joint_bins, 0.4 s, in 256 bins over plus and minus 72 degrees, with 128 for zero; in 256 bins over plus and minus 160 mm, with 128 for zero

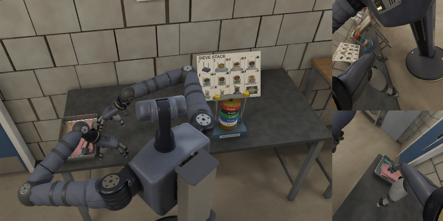R joints 98 38 -99 111 81 -48 22, 504 -28 217, 1 2 -100, 57 82 3, 96, tips 15 -12 123, 24 106 124, 6 106 125, -10 40 66, -22 39 60. L joints 77 46 -73 122 116 -76 -51, 337 78 217, -1 -2 -100, 57 82 -3, 96, tips 15 12 123, 24 -106 124, 7 -106 126, -10 -40 66, -21 -39 59. Torso joints 661. Base. Camera -484 447 1324, 55 -47 -69, -67 -74 -3

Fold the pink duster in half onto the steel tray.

done
